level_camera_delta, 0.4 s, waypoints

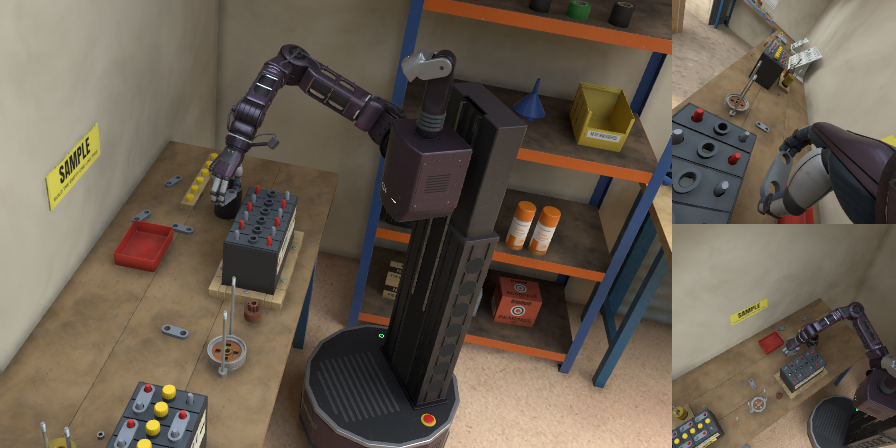R -137 990 1406, 0 100 0, -46 0 -89, 57, tips 13 4 105, 20 73 105, 5 75 105, -8 36 47, -18 35 43. Base. Camera 2011, 8 59 80, 99 -13 0

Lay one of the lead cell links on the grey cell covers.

R528511463500474500485t501531495i497485498m501482497r500499501l500500500 B500500500
